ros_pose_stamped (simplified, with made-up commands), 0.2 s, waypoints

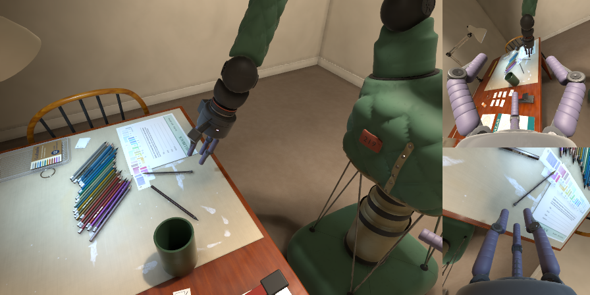R 628 -198 72, 40 -17 -90, 83 -34 44, 31. L 488 249 319, 28 -96 -7, -96 -27 -10, 102. Camera 789 333 552, -30 -71 -64, -91 42 -3
right_pose: {position: {x: 0.6284, y: -0.1984, z: 0.0721}, orientation: {x: 0.810, y: 0.542, z: 0.125, w: 0.186}}
right_gripper: {position: 0.0308}
left_pose: {position: {x: 0.4882, y: 0.2489, z: 0.3195}, orientation: {x: 0.563, y: -0.467, z: 0.564, w: 0.383}}
left_gripper: {position: 0.1020}

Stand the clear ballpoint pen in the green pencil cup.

right_pose: {position: {x: 0.6486, y: -0.2080, z: 0.0505}, orientation: {x: 0.810, y: 0.542, z: 0.125, w: 0.186}}
left_pose: {position: {x: 0.4884, y: 0.2487, z: 0.3194}, orientation: {x: 0.563, y: -0.468, z: 0.564, w: 0.383}}
